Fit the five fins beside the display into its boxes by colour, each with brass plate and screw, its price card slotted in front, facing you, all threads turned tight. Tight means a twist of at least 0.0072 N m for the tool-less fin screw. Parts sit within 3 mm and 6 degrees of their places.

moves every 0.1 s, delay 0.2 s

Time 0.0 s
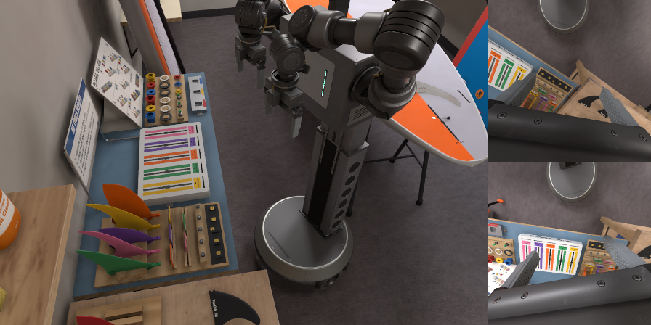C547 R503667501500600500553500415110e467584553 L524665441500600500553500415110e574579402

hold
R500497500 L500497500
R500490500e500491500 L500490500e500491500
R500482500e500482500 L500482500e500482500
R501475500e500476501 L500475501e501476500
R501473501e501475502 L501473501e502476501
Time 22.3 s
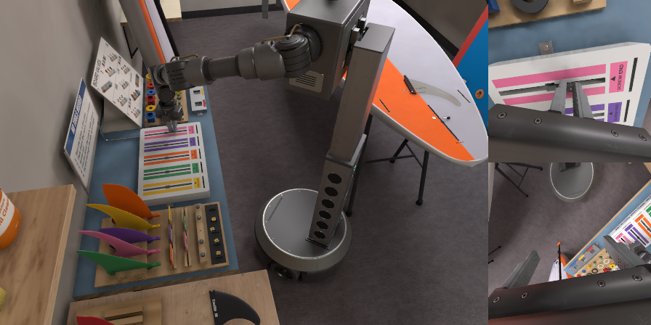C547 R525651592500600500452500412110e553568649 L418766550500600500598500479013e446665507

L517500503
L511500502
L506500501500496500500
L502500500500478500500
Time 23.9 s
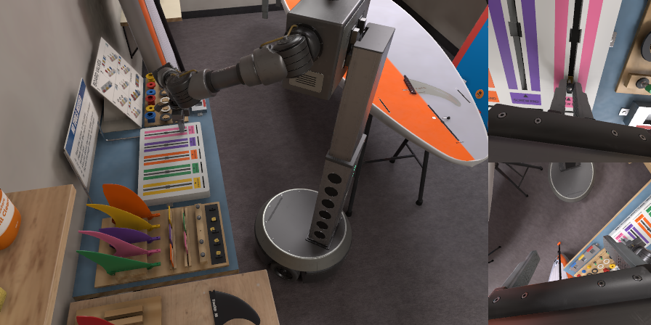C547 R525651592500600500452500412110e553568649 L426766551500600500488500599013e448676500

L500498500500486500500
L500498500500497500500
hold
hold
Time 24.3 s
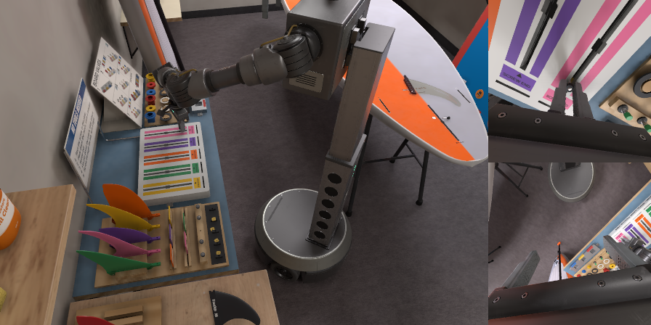C547 R525651592500600500452500412110e553568649 L426766551500600500450500587013e448675500

hold
L500490500e496491498
L501480498e492482494
L504477488500502500500e489477483
L509483476500505500500e489476472
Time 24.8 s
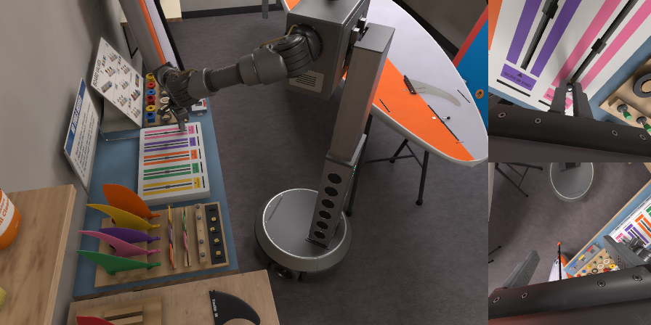C547 R525651592500600500452500412110e553568649 L426764551500600500451500587013e447674499

L515491460500507500500e492482458
L519497449500509499500e497489447
L520501444500510499500
L520501444500510499500
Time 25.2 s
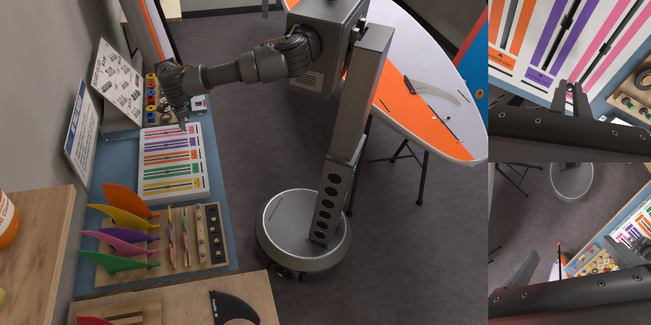C547 R525651592500600500452500412110e553568649 L429757543499600500456500590013e443665488

L520500444500510500500
L521500445500510500500
L521500445500510500500
L520500445500510500500
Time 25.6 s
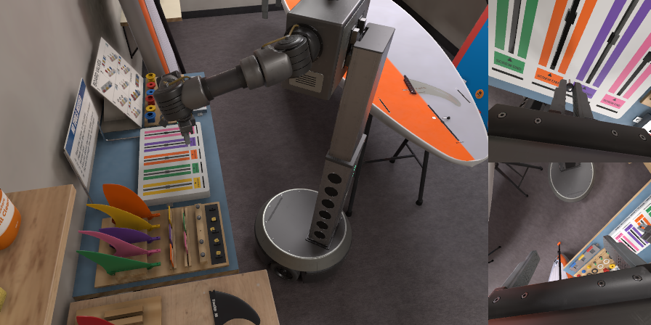C547 R525651592500600500452500412110e553568649 L438758517500600500470500595013e446663460

L520501444500510499500
L520501444500510500500
L520500444500510500500
L521500445500510500500
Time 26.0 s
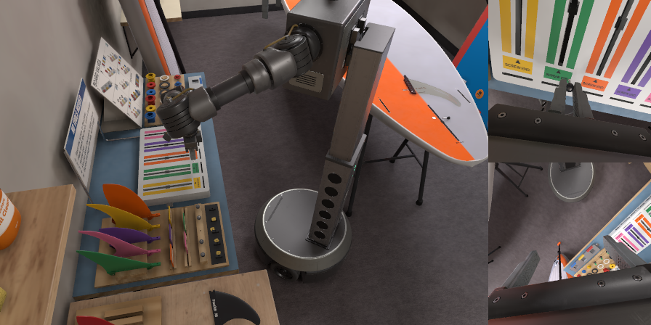C547 R525651592500600500452500412110e553568649 L446758497500600500482500598013e452661443

L521500445500510500500
L521500446500510500500
L520500444500510500500
L520500444500510500500
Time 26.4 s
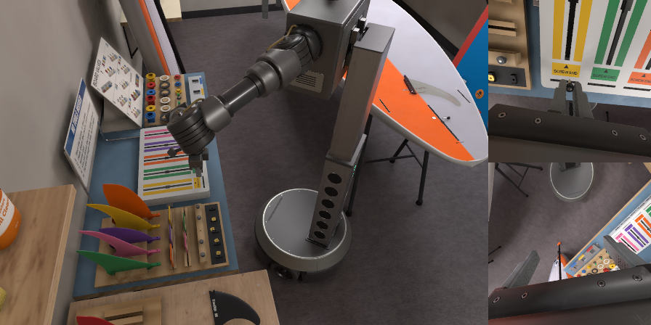C547 R525651592500600500452500412110e553568649 L454758474500600500497500600013e464655424

L520500444500510500500
L520501446500510500500
L518504451500509500500
L515508460500508500500
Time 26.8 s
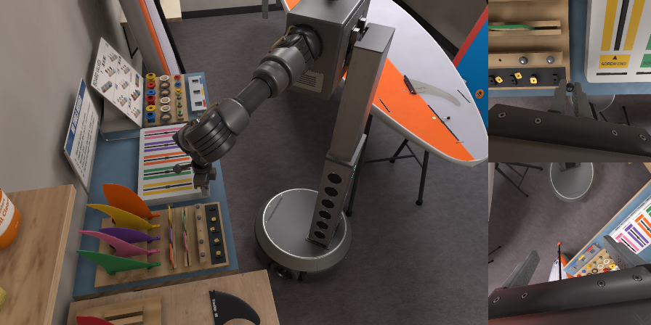C547 R525651592500600500452500412110e553568649 L463758449500600500512500599013e482645406

L510513474500505500500
L504514489500502500500
L501510497
hold
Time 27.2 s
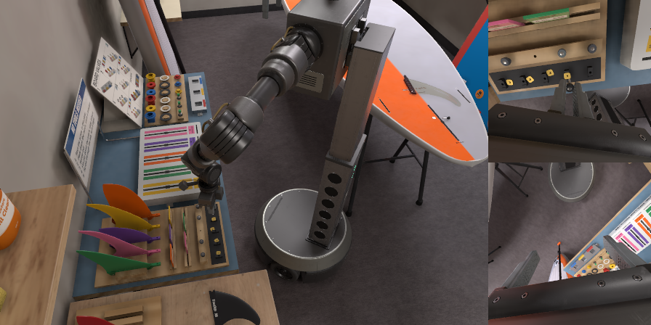C547 R525651592500600500452500412110e553568649 L468761435500600500521500598013e487642403

hold
hold
hold
hold
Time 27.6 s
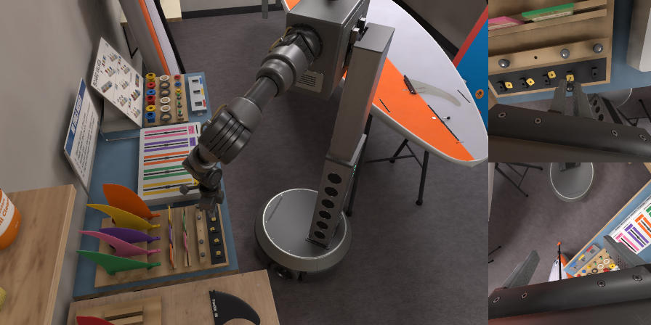C547 R525651592500600500452500412110e553568649 L468764434500600500522500598013e487643404

hold
L499503501
L500506501
L501507501
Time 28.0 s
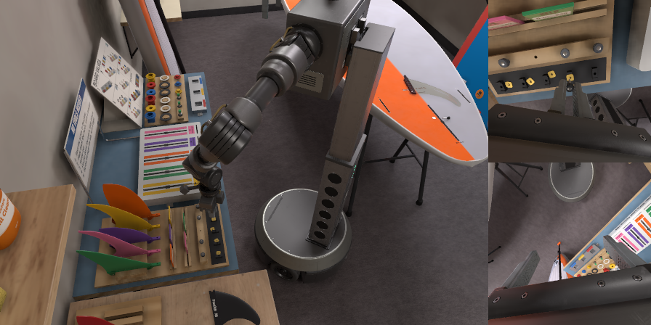C547 R525651592500600500452500412110e553568649 L468764434500600500522500598013e487643404

L501505500500504500500
L500503500500523500500
L500502500500544500500
L500501501500555500500
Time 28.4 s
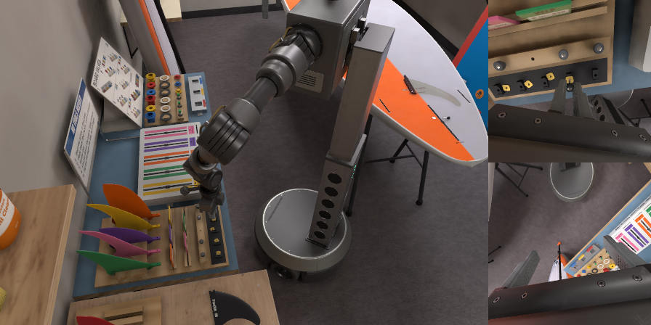C547 R525651592500600500452500412110e553568649 L468766434500600500526500596013e485644405

L500500501500558500500
L500500500501559500500
L500500500501559500500
L500500500500558500500
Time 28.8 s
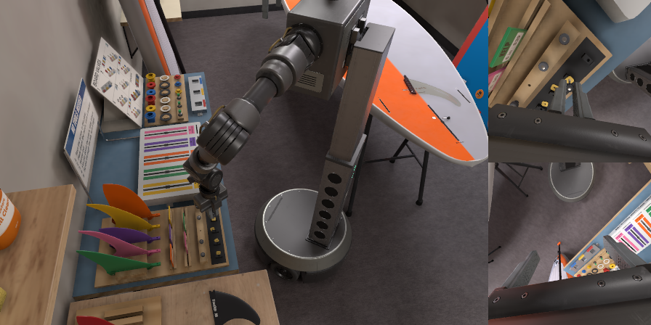C547 R525651592500600500452500412110e553568649 L468766435500600500586500552013e485644405

L500500500500554500500
L500500500500536500500
L500500500500515500500
hold
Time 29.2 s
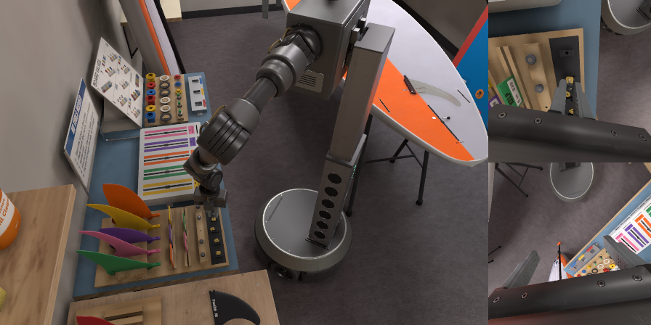C547 R525651592500600500452500412110e553568649 L468766435500600500597500478013e485644405

hold
L500489500
L499477501
L495468509
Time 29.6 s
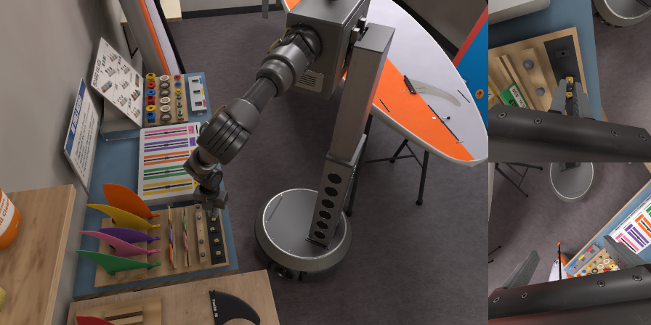C547 R525651592500600500452500412110e553568649 L468766435500600500596500471013e485644405

L489467519500499500500
L480477533500498500500
L473490545500497499500
L469499550499497499500e462525525
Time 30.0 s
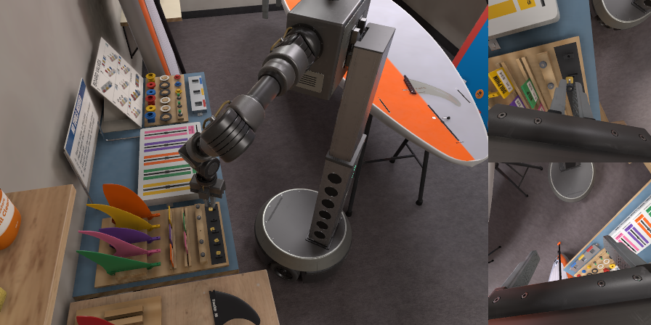C547 R525651592500600500452500412110e553568649 L465754439499600500596501472013e488639403

L467501552499497500500e459523531
L467500551500498500500
L470500551500498500500
L470499551500497500500
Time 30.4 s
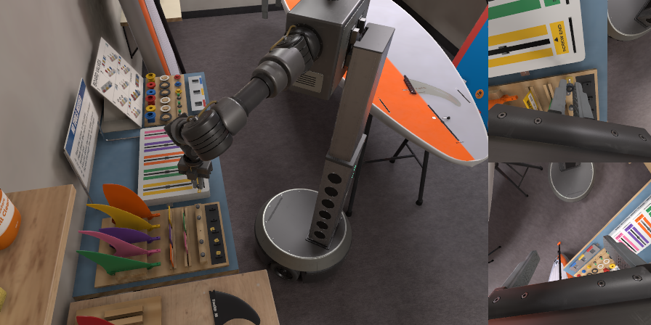C547 R525651592500600500452500412110e553568649 L451753462500600500597500476013e471650415

L470499551500497500500
L469500551500497500500
L468500551500497501500
L469500550e472507549
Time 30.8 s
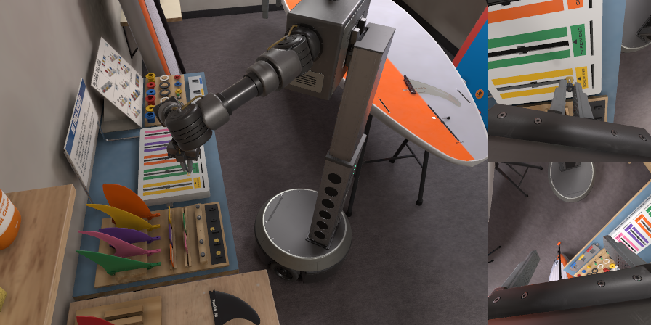C547 R525651592500600500452500412110e553568649 L441753480501600500598499480013e461655428

L470500550500498500500
L470499551500497500500
L470499552500497500500
L469500551500497501500
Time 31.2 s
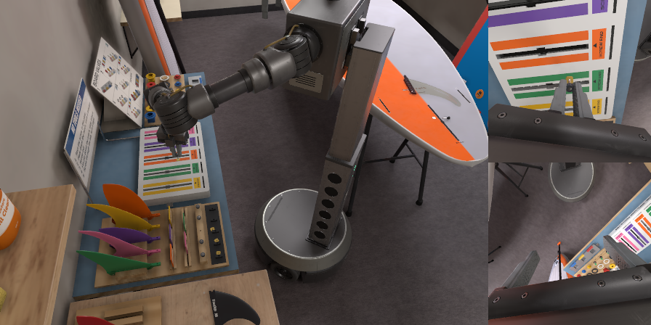C547 R525651592500600500452500412110e553568649 L428753501501600500599499483013e450658447

L470501549500497501500
L473507544
L479513535500498501500
L487516521
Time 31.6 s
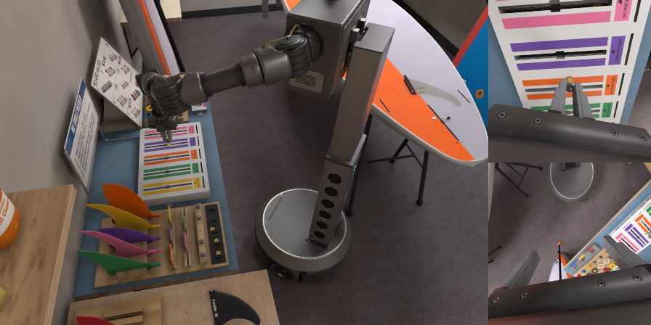C547 R525651592500600500452500412110e554568649 L416753522500600500599500488013e443661470

L494516508
L499510500500500500500
hold
L500500500
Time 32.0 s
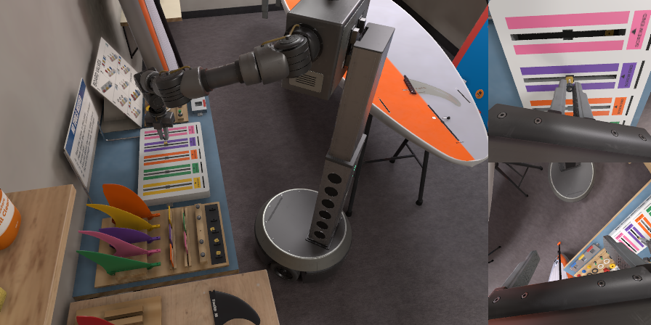C547 R525651592500600500452500412110e554568649 L411759529500600500599500489013e443664485

hold
hold
hold
hold
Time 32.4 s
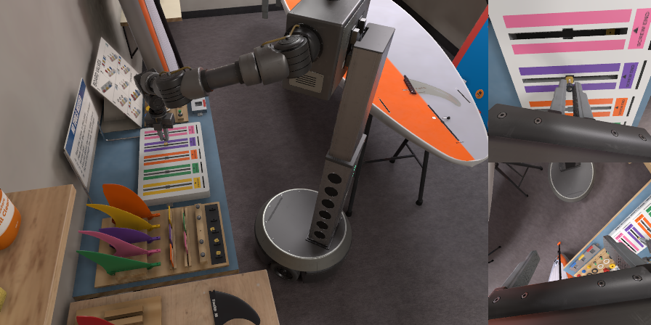C547 R525651592500600500452500412110e553568649 L411760529500600500599500489013e443665485

hold
L501501499500501500500
L501502500500502500500
L501504500500502500500
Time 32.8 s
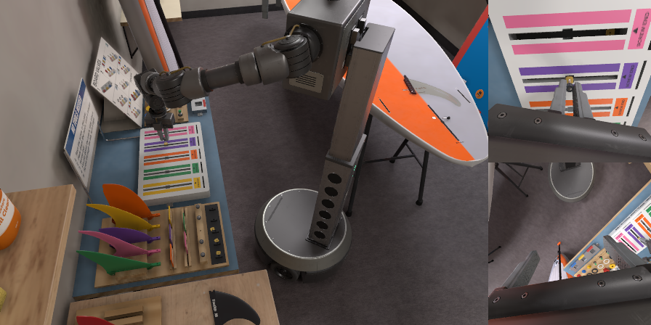C547 R525651592500600500452500412110e554568649 L411760529500600500599500489013e443665485

L500505500
L500506500
L500505500
L500500500
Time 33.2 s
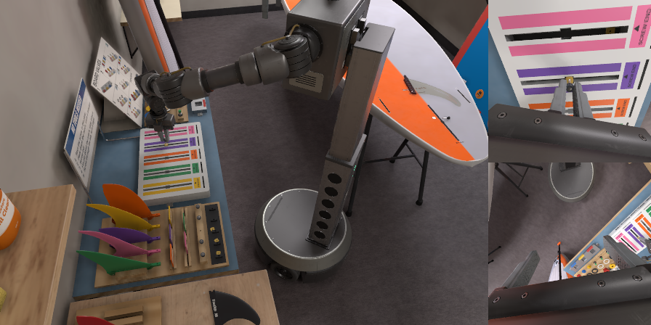C547 R525651592500600500452500412110e554568649 L411761529500600500599500487013e443665485

hold
hold
hold
hold
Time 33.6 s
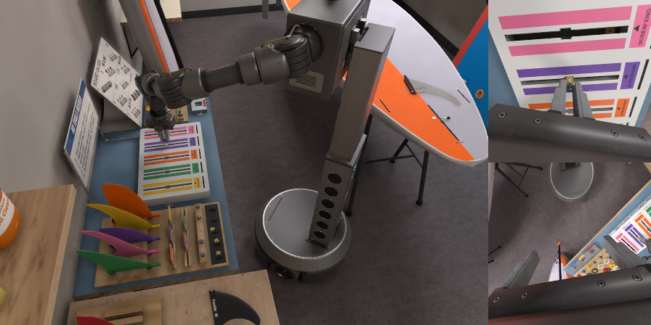C547 R525651592500600500452500412110e553568649 L411761529500600500599500487013e443665485

hold
L500500499500501500500
L500499499500502500500
L500499499500502500500
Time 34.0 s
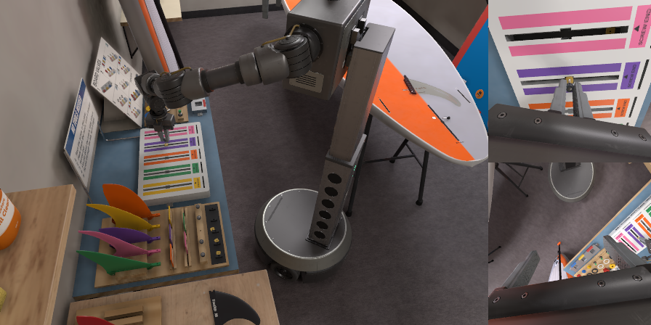C547 R525651592500600500452500412110e554568649 L411761529500600500599500487013e443665485

L500501500
L500504500
L501505500
L500505500
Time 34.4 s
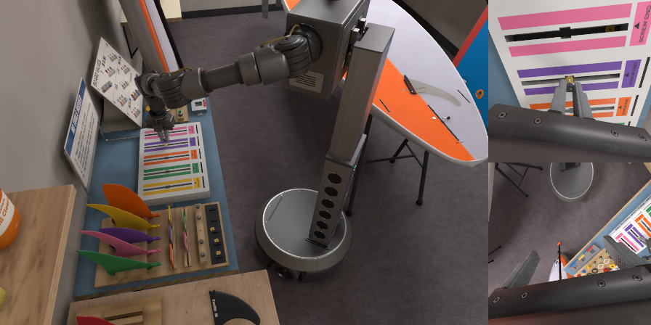C547 R525651592500600500452500412110e554568649 L411762529500600500599500485013e443665485

L500505500
L500506500
L501506500
L501505500
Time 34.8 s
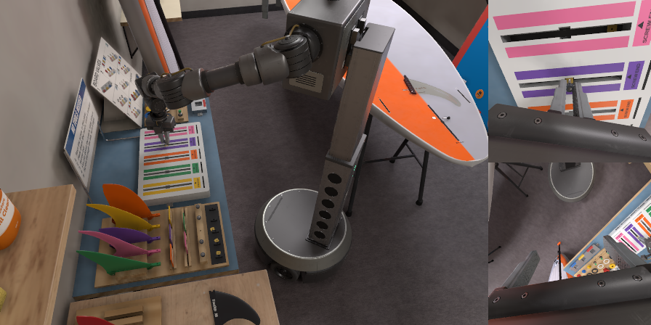C547 R525651592500600500452500412110e554568649 L411764529500600500599500485013e443666486

L500505500
L500504500
hold
hold
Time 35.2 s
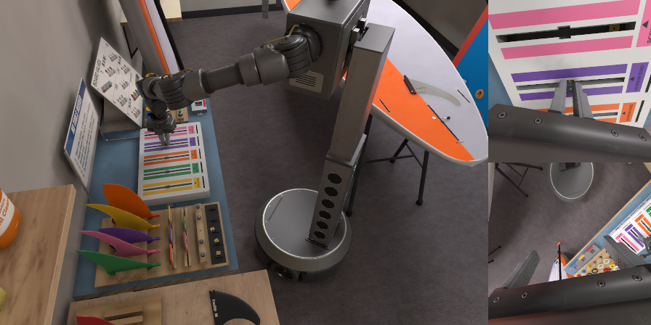C547 R525651592500600500452500412110e554568649 L411766529500600500599500485013e444668487

hold
L502500501
L504500501
L509500502
L515500503
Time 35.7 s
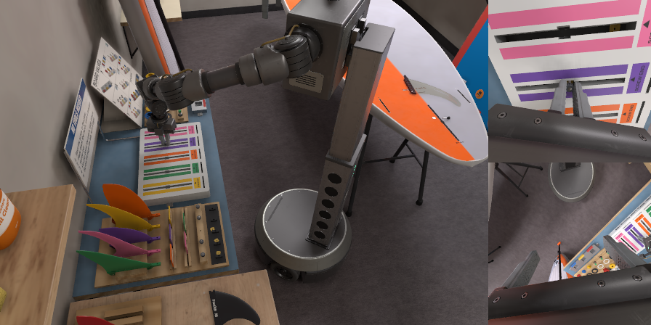C547 R525651592500600500452500412110e554568649 L411766529500600500599500485013e444668487

L521500503
L525500504
L526500504
L525500504
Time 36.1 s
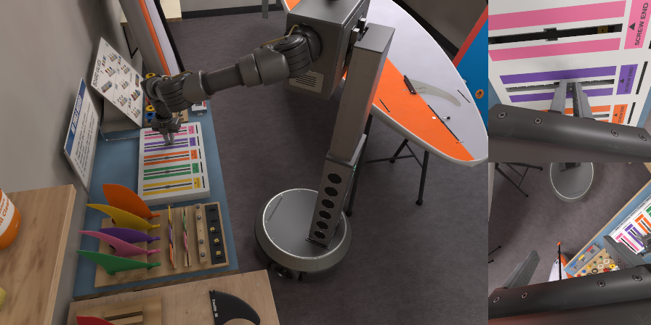C547 R525651592500600500452500412110e553568649 L417766530500600500599500485013e444669484

L521500504
L517500503
L511500502
L506501501500497500500
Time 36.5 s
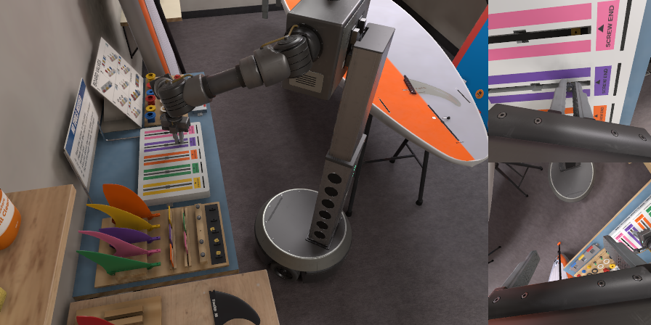C547 R525651592500600500452500412110e554568649 L427766531500600500599500485013e445670481

L503501501500479500500
L501500500500459500500
L500500500500448500500
L499500500500446500500
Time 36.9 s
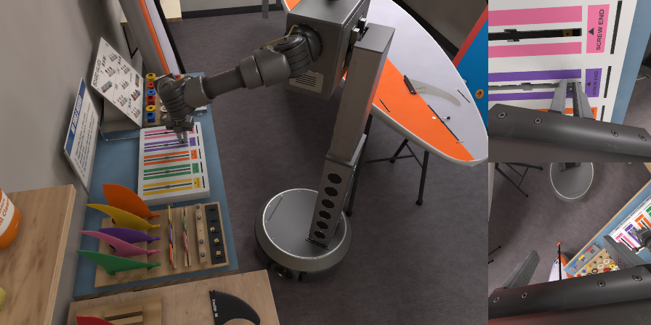C547 R525651592500600500452500412110e553568649 L430766532500600500600500495013e445671480

L500501500500446500500e501503499
L500500499500446500500
L500500499499446500500e500500500
L500500499499445500500e500500501
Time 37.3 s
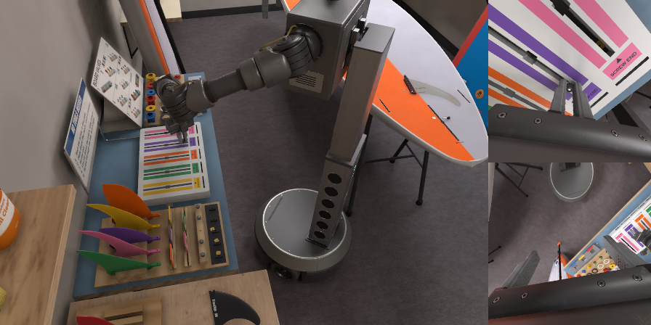C547 R525651592500600500452500412110e554568649 L430766532500600500577500564013e446674479

L500500500499445500500e499498502
L500500499499446500500e500499500
L500500499500446500500
L500500500500449500500e500499500
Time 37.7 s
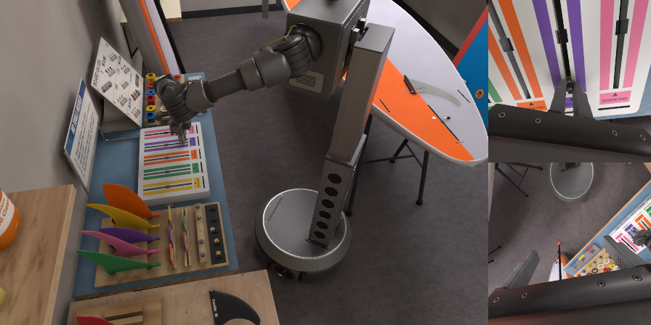C547 R525651592500600500452500412110e554568649 L430766532500600500511500599013e446674479

L500499500500466500500
L500498500
hold
L500499500500500500500
